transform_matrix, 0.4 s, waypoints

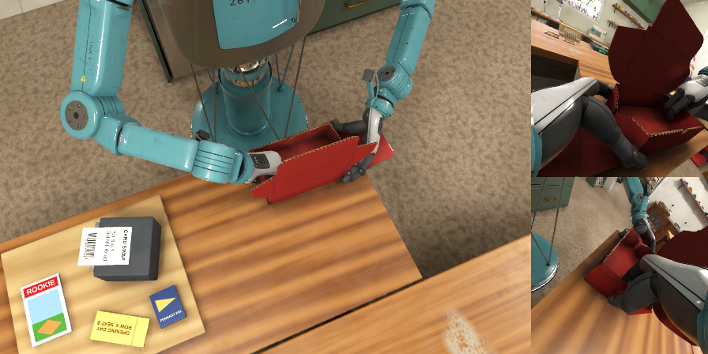R 453 -117 26, 1 -4 -100, 3 100 -4, 5, tips 16 34 124, 17 56 122, 6 51 68. L 459 60 23, -4 -93 -37, -100 5 -3, 96, tips 15 24 117, 22 -117 119, 5 -108 125. Base. Camera 784 -237 930, -34 13 -93, 37 93 -1
right matrix: -1.000 0.026 0.008 0.453 0.026 0.999 -0.043 -0.117 -0.009 -0.043 -0.999 0.026; gripper: 0.005; thumb: 0.016 0.034 0.124; index: 0.017 0.056 0.122; middle: 0.006 0.051 0.068
left matrix: -0.047 -0.998 -0.036 0.459 -0.371 0.051 -0.927 0.060 0.927 -0.030 -0.373 0.023; gripper: 0.096; thumb: 0.015 0.024 0.117; index: 0.022 -0.117 0.119; middle: 0.005 -0.108 0.125
base: 0.000 0.000 0.000

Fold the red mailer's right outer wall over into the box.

right matrix: -1.000 0.026 0.001 0.452 0.026 0.999 -0.034 -0.116 -0.002 -0.034 -0.999 0.018; gripper: 0.000; thumb: 0.017 0.046 0.120; index: 0.017 0.055 0.122; middle: 0.006 0.049 0.068
left matrix: -0.048 -0.998 -0.035 0.459 -0.372 0.050 -0.927 0.060 0.927 -0.031 -0.374 0.022; thumb: 0.014 0.021 0.117; index: 0.021 -0.107 0.123; middle: 0.005 -0.105 0.126
